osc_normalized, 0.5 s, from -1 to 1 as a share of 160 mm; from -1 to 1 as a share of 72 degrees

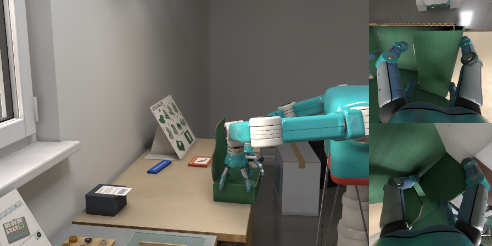R 448 -99 789, 0 71 -70, 1 70 71, 63, tips 0 -37 123, 76 0 120, 0 40 123, -94 0 110. L 458 96 827, -1 -24 -97, -69 71 -17, 119, tips 0 72 123, 61 0 123, 0 -60 123, -73 0 123. Base. Camera 280 1746 1410, 22 -95 -21, -98 -22 -1

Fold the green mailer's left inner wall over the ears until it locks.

[0.000, 0.000, 0.000, 0.000, 0.000, 0.000, -0.07, 0.000, 0.000, 0.000, 0.000, 0.000, 0.000, 0.000, 0.000, 0.000, 0.000, 0.000, 0.000, -0.001, 0.035, 0.014, -0.042, 0.002, 0.001, 0.71, 0.000, -0.278, 0.003, -0.348, 0.000, -0.085, 0.000, 0.338, -0.085, 0.421, 0.000, -0.037, 0.000, 0.000, 0.000]
